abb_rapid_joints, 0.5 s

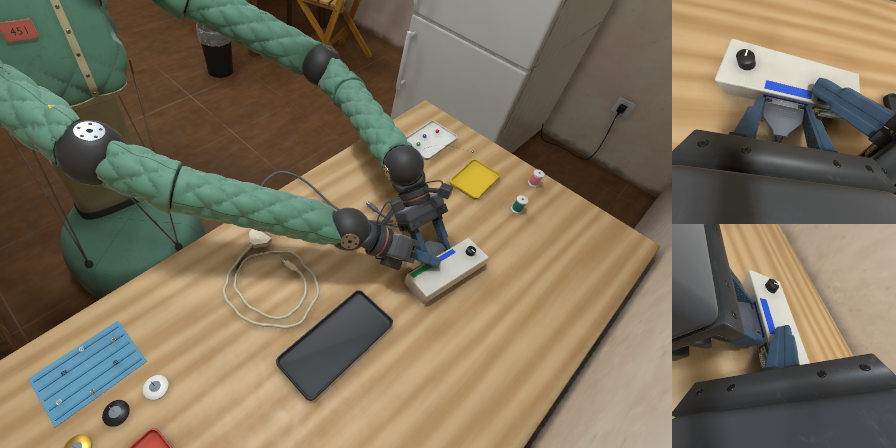R joints 79 -18 -102 31 -105 8 -36, 1036 457 53, 63 69 -37, 64 -18 75, 0. L joints 47 48 -41 81 46 -52 -159, 1008 499 26, 75 -4 -66, -4 -100 1, 52. Torso joints 581. Camera 1287 -70 826, -46 42 -78, 60 80 7
T_ROB_R: MoveAbsJ [79.2,-18.2,-102.3,31.2,-104.8,8.3,-36.2], vmax, fine, tool0;
T_ROB_R: g_MoveTo 0.0;
T_ROB_L: MoveAbsJ [47.3,48.2,-41.1,80.8,45.7,-51.7,-159.2], vmax, fine, tool0;
T_ROB_L: g_MoveTo 52.1;
Set_torso [581.3];

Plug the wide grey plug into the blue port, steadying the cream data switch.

T_ROB_R: MoveAbsJ [78.3,-19.0,-102.3,29.7,-99.2,10.6,-42.3], vmax, fine, tool0;
T_ROB_R: g_MoveTo 0.3;
T_ROB_L: MoveAbsJ [47.4,48.1,-41.1,80.5,45.9,-51.7,-159.5], vmax, fine, tool0;
T_ROB_L: g_MoveTo 68.1;
Set_torso [579.5];
